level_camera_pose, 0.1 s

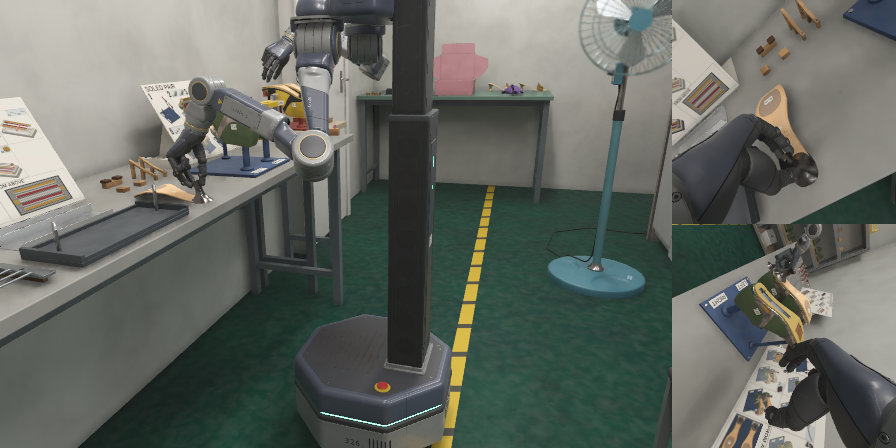R -237 80 1911, -48 86 16, -32 0 -95, 58, tips 15 10 124, 24 84 125, 7 84 126, -10 40 66, -21 39 59. L -363 301 1249, 18 98 -6, 93 -19 -32, 15, tips 15 -31 125, 24 -61 126, 6 -61 125, -10 -40 61, -21 -39 55. Base. Camera 1203, -1 32 95, 100 3 0
R441520728452586516468500405058t500500500i500500500m500500500r500500500l500500500 L409575562518598494593481468015t500500500i500500500m500500500r500500500l500500500 B500500500

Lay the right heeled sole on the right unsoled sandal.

R441520728452586516468500405059m500501500 L409575562518598494593481468000t502483495i498511497m500507497r500499497l500500498
